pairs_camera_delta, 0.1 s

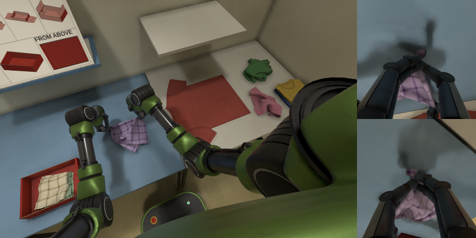R -205 -18 914, 0 50 87, 85 46 -27, 0, tips 0 -7 145, 12 4 147, -12 3 146. L -372 44 877, 0 51 86, 4 -86 51, 0, tips 0 7 144, 12 0 145, -12 0 145. Base. Camera 842, 0 -50 -86

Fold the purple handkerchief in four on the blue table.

R: position x=+0 y=-12 z=-19 rotation rx=-0.1 ry=+0.2 rz=+0.0 grip=+1 thumb thumb_x=+0 thumb_y=+27 thumb_z=-17 index index_x=+0 index_y=-20 index_z=-11 middle middle_x=+0 middle_y=-19 middle_z=-11 | L: position x=-1 y=-11 z=-20 rotation rx=-0.1 ry=+0.0 rz=+0.0 thumb thumb_x=+0 thumb_y=-24 thumb_z=-14 index index_x=+0 index_y=+16 index_z=-9 middle middle_x=+0 middle_y=+17 middle_z=-10 | base forward=+0 left=+0 turn_left=+0.0
